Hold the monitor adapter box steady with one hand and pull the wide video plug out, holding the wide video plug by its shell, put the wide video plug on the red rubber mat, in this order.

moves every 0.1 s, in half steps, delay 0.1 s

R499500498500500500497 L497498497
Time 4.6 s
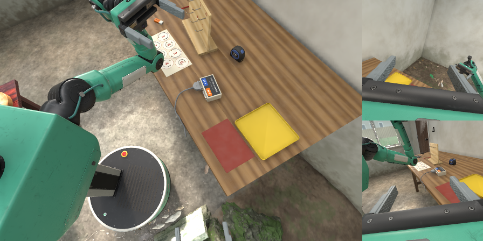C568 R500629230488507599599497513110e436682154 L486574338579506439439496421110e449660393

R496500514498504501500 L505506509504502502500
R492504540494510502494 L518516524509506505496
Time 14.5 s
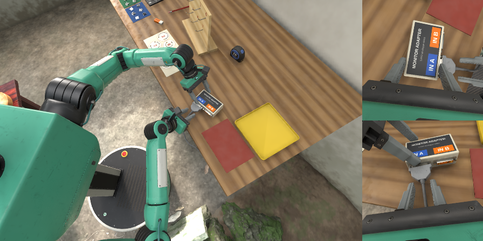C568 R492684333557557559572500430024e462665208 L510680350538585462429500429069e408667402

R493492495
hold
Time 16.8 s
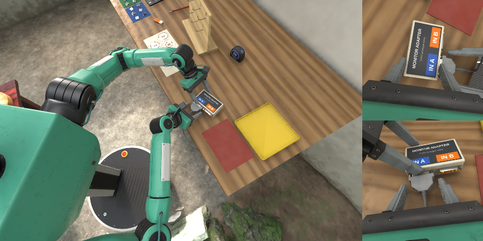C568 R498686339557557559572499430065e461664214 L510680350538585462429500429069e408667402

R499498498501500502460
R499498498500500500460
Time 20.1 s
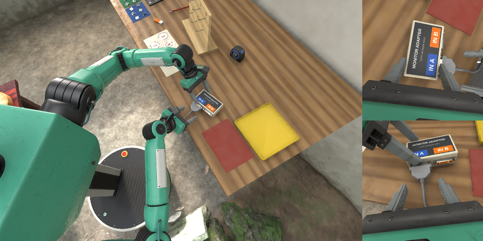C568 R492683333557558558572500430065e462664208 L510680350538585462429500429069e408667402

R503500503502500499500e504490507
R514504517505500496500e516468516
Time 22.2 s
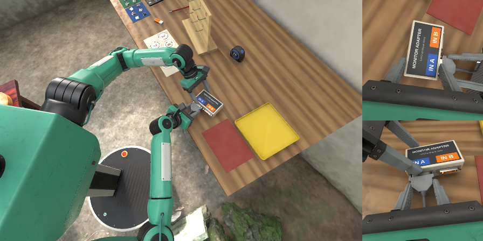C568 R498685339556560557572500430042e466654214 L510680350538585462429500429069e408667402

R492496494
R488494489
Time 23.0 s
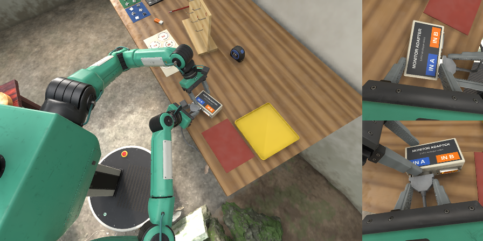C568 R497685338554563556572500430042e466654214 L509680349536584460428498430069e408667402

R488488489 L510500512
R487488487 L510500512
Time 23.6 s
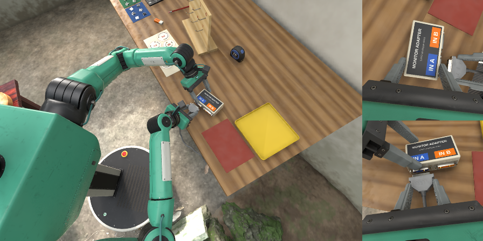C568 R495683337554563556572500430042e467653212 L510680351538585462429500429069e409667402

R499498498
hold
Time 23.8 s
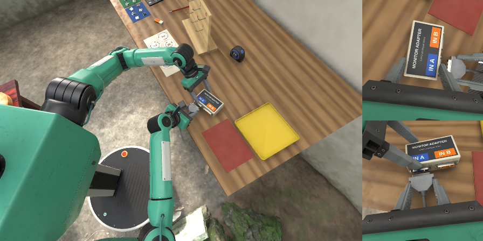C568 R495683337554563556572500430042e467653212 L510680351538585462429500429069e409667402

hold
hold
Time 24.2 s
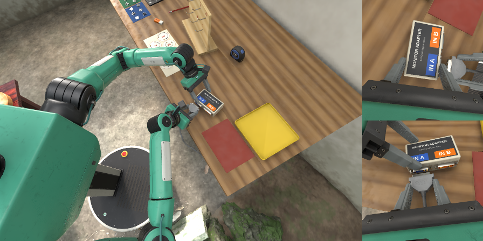C568 R495683337554563556572500430042e467653212 L510680351538585462429500429069e409667402

R491472492498498501500 L502498506500506500500
R488446482495496504500 L506498516500512500500
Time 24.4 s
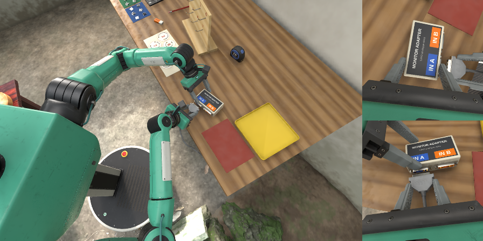C568 R495683337554564556572500430042e467652212 L510680351538584462429500430069e409667402

R497426468491494505500 L506498526500516500500
R516418456489492506500e527436473 L506498529500520500500
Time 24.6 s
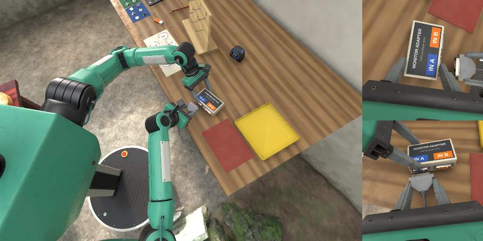C568 R494676334551566555573500432042e470648210 L511680353535585460425500434069e409666403

R541432446491490508500 L508498532502522499500
R564458439491490508500 L508498532502522499500
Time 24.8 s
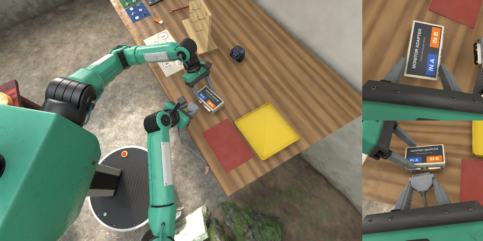C568 R496667329548569554575499434042e472641205 L512680357532585457420500440069e410664404

R580486439492492506500 L508498532500520500500
R583506444495496504500 L508498532500520500500
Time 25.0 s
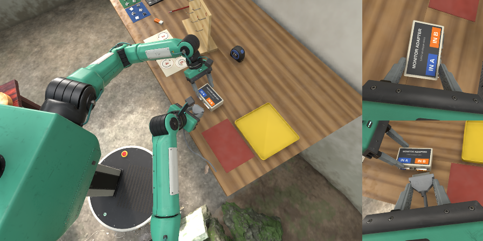C568 R504664323544572553578499437042e473638199 L513680361528585455415500447069e412662404

R584526448498498501500 L508498532500522500500
R581540454 L507498530500522500500
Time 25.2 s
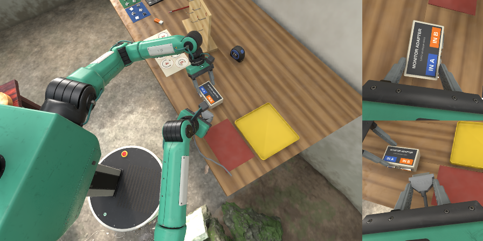C568 R513666317542574553578500438042e473638195 L514680364524585453411500454069e414660405

R572556461500500500500 L509498529500522500500
R560566469 L509498529500520500500
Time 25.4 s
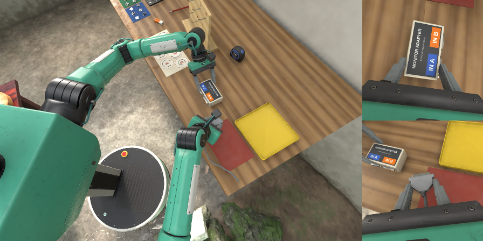C568 R522671312542574553579500438042e473641193 L515680368520585451408500462069e416658406

R540566480 L505498525499516498500
R522558489 L501498517499512498500
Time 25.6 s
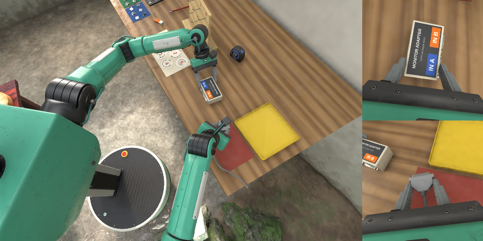C568 R529678310542574553579500438042e472644193 L517680371517585449405500469069e418656407

R507540496 L501498507500506500500
R500522500
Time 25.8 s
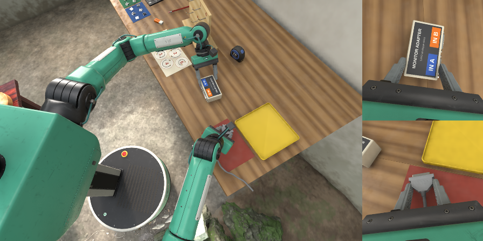C568 R530685309542574553579500438042e471646193 L517680373515584448404500473069e418655407

R497514500
R497508497 L497498500
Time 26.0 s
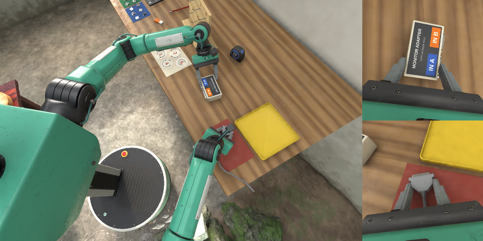C568 R531687309542574553579500438042e471647193 L517680373515585449404500473069e419655407

R497502497
hold
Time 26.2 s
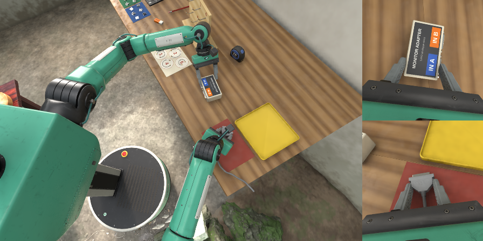C568 R531687309542574553579500438042e471648193 L517680373515585449404500473069e418655407

hold
R497498500500500500523 L499498498500500500517
hold
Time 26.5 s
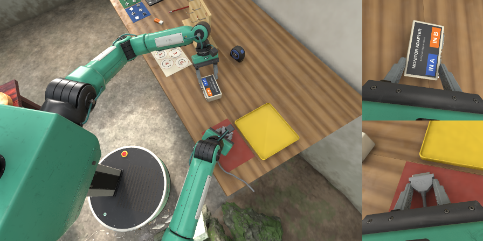C568 R531687309542574553578500438042e471648193 L517680373515585449404500473069e419655407

hold
hold
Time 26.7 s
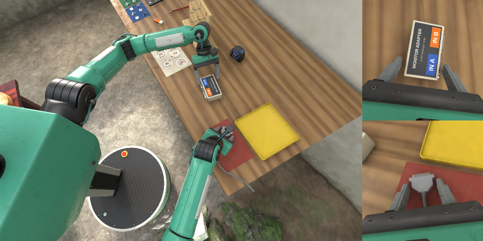C568 R530687309542574553578500438065e471648193 L517680373515585449404500473086e419655407

R495484494 L497488500
R490462488 L495472504
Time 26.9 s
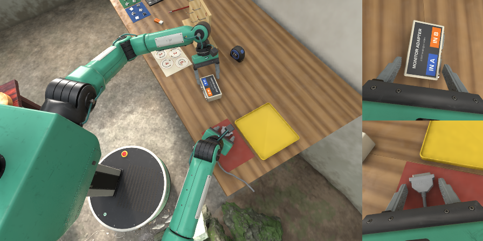C568 R530687309542574553579500438065e471647193 L517680373514585449404500473086e419655407

R482436478 L493452511
R479416471 L493438516
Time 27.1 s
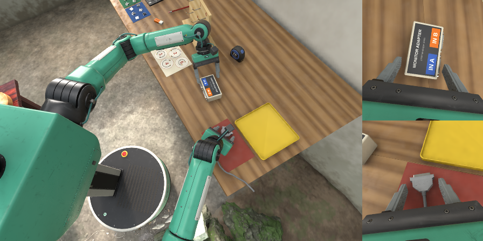C568 R529682307542574553579500438065e472645190 L517676374515585449404500473086e419653408

R476412471 L492430522
R477422472 L489426527
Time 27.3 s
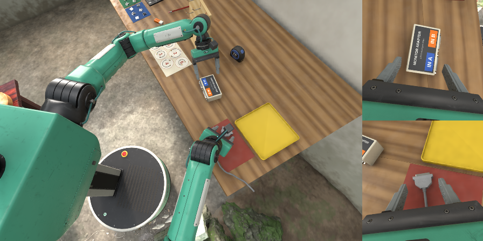C568 R527673304542574553578500438065e473640186 L516669376515585449404500473086e420650409

R485446482 L487436529
R492474491 L489450525
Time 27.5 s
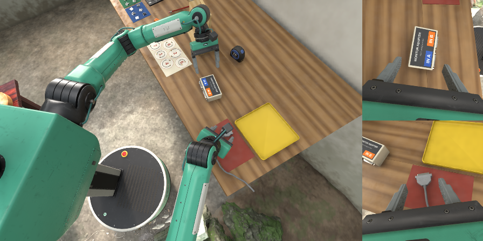C568 R525665302542574553578500438065e473637184 L515662379515585449404500473086e420647410

R496494498 L494470515
L498486507
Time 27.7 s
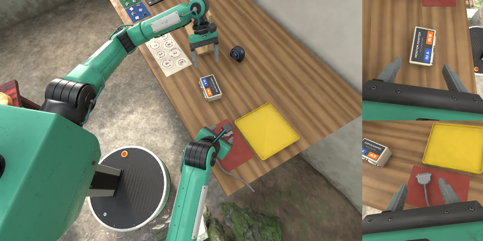C568 R524664301542574553578500438065e473637183 L514657382515584448404500473086e420646411

L497494500
hold
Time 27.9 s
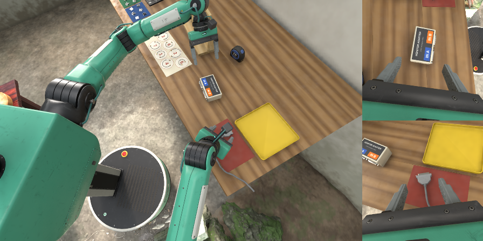C568 R524664301542574553578500438065e473637183 L514657382515584448404500473086e420646411

hold
hold
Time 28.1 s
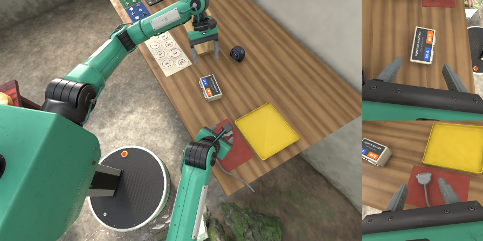C568 R524664301542574553578500438065e473637183 L514656382515584449404500473086e420646411

hold
hold
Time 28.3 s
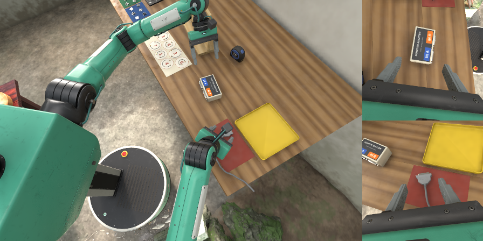C568 R524664301542574553578500438065e473637183 L514656382515584449404500473086e420646411

hold
hold
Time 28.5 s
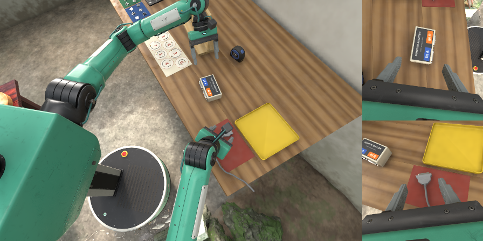C568 R524664301542574553578500438065e473637183 L514656382515584449404500473086e420646411

hold
hold
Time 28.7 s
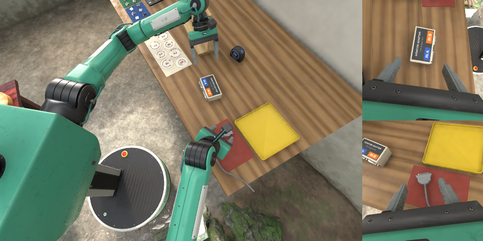C568 R524664301542574553578500438065e473637183 L514656382515584449404500473086e420646411

done
